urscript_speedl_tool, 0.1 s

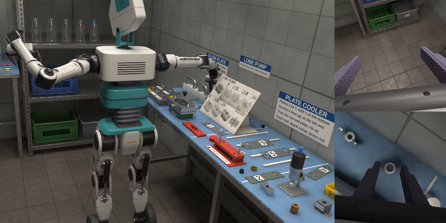R 444 804 2529, 19 96 22, 76 0 -64, 44. L -770 499 1911, -6 66 75, 98 -10 17, 128. Base. Camera 833, 3 36 93, 100 -9 0

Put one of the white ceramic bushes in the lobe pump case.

speedl(in_tool([-0.001, 0.001, 0.034, 0.00, 0.00, 0.00]), a=5) # right
rq_move(167) # right
speedl(in_tool([0.000, 0.000, 0.000, 0.00, 0.00, 0.00]), a=5) # left
rq_move(0) # left
set_base([0.000, 0.000, 0.00])
